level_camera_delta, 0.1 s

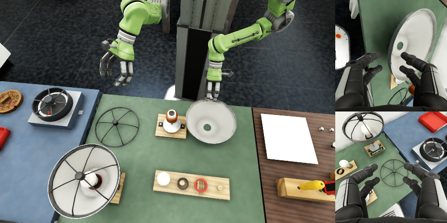R -220 549 452, -42 74 -52, -77 0 63, 57, tips 18 -37 146, 18 36 147, -18 36 147, -18 -36 147. L 208 782 516, -5 82 -57, -8 -57 -82, 42, tips 18 29 146, 18 -29 146, -18 -29 146, -18 29 146. Base. Camera 890, -1 88 48, 100 2 0

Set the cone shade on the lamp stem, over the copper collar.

R500500500500500500501t500499500i500500500m500500500r500500500 L499512492500500500477t500493499i500510498m500509498r500491498 B500500500
